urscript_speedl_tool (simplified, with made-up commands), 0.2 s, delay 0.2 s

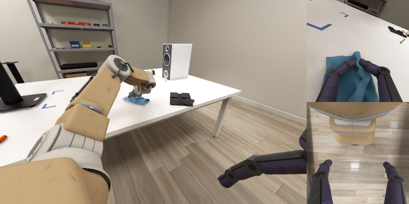R 141 175 28, -15 99 -8, -46 0 89, 126, tips 0 -74 146, 0 74 147. L -161 336 775, -45 48 75, 71 -32 63, 0, tips 0 9 145, 0 -8 144. Camera 361, 0 46 89, 100 0 0

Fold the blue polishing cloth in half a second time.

right: speedl(in_tool([0.000, 0.000, 0.000, 0.00, 0.00, 0.00]), a=5)
right: rq_move(0)
right: set_thumb([0.000, 0.000, 0.000])
right: set_index([0.000, 0.000, 0.000])
left: speedl(in_tool([0.000, 0.000, 0.000, 0.00, 0.00, 0.00]), a=5)
left: rq_move(187)
left: set_thumb([0.000, 0.059, 0.007])
left: set_index([0.000, -0.065, 0.010])
